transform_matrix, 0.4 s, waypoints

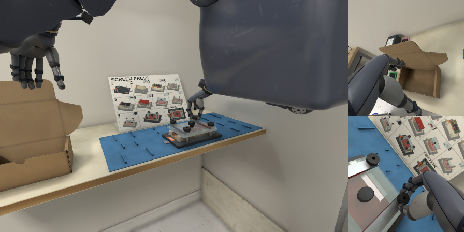R 542 -167 71, 0 0 -100, 93 36 0, 19, tips 14 29 124, 24 65 126, 6 63 125, -10 41 58, -22 41 53. L 463 375 267, 0 0 -100, -81 -58 0, 96, tips 15 12 123, 21 -106 124, 4 -106 125, -13 -107 122, -28 -104 102. Camera -114 298 301, 85 -45 -27, -48 -88 -3
right matrix: -0.363 0.932 -0.004 0.542 0.932 0.364 0.002 -0.167 0.003 -0.003 -1.000 0.071; gripper: 0.019; thumb: 0.014 0.029 0.124; index: 0.024 0.065 0.126; middle: 0.006 0.063 0.125; ring: -0.010 0.041 0.058; little: -0.022 0.041 0.053
left matrix: 0.584 -0.812 0.003 0.463 -0.812 -0.584 0.000 0.375 0.001 -0.002 -1.000 0.267; gripper: 0.096; thumb: 0.015 0.012 0.123; index: 0.021 -0.106 0.124; middle: 0.004 -0.106 0.125; ring: -0.013 -0.107 0.122; little: -0.028 -0.104 0.102

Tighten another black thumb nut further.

right matrix: -0.110 0.994 -0.002 0.542 0.994 0.110 -0.004 -0.167 -0.004 -0.003 -1.000 0.070; gripper: 0.004; thumb: 0.020 0.055 0.115; index: 0.021 0.049 0.120; middle: 0.006 0.050 0.120; ring: -0.010 0.042 0.057; little: -0.021 0.041 0.052
